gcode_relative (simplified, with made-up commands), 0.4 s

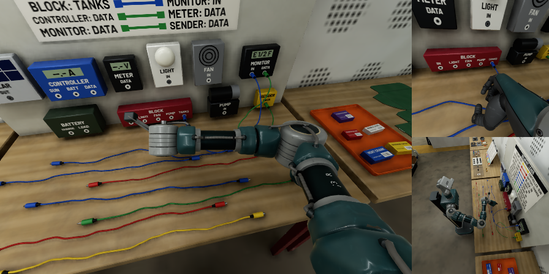R 587 55 53, 26 42 -87, 84 -54 -1, 14, tips 17 27 106, 17 68 108, 7 43 74, -10 40 66, -22 39 60. Base. Head -12 45. Camera 134 -19 519, 69 -15 -71, -21 -98 0

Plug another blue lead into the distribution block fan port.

G91 G1 X1.9 Y0.1 Z-12.5 A0.0 B0.0 C0.0 S14.1
